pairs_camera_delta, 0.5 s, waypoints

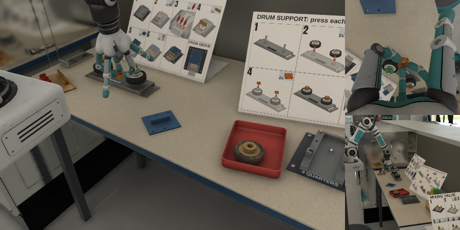R -158 -124 928, 11 75 65, -82 -31 49, 22, tips 0 -18 133, 102 -33 138, 12 15 133, -12 15 133, -107 -35 135. Camera 1402, -6 -81 -58

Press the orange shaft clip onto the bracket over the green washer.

position x=+23 y=-60 z=+86 rotation rx=-4.5 ry=-1.1 rz=+2.1 grip=-15 thumb thumb_x=+0 thumb_y=+10 thumb_z=-7 index index_x=+1 index_y=-1 index_z=-1 middle middle_x=-6 middle_y=-7 middle_z=-6 ring ring_x=+6 ring_y=-8 ring_z=-6 little little_x=+3 little_y=+1 little_z=+2
